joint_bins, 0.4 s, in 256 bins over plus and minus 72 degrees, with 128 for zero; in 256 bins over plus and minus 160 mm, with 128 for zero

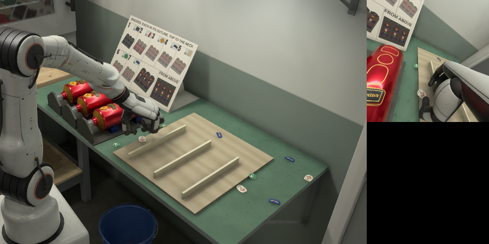R joints -29 0 128 -62 42 76, 533 166 39, 1 0 -100, 94 -33 1, 21, tips 24 37 154, 24 96 156, 9 62 105, -14 57 94, -30 55 84. Torso joints 467. Base. Camera -172 -921 949, 53 65 -55, 80 -60 7

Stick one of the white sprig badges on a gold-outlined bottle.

125 136 127 120 132 147 39 128 128 128 128 128 128 128 128 128 128 128 128 128 128 128 128 128 128 128
